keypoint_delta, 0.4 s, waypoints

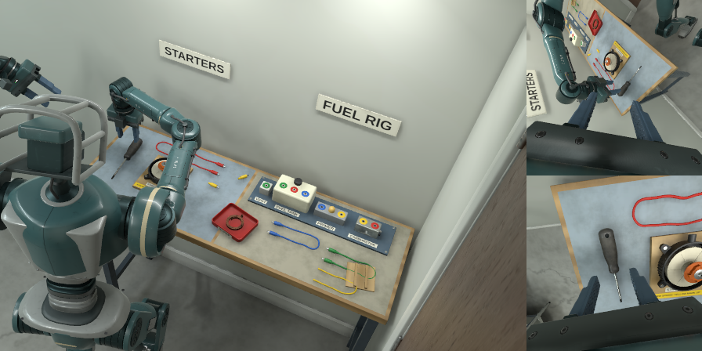R -362 1286 1340, 0 100 0, 96 0 -30, 50. L -560 1064 1258, 71 70 2, -70 71 -2, 55. Base. Camera 1387, 6 73 68, 100 -9 0

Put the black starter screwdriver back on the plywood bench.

R498474479499501498499501498 L500500500
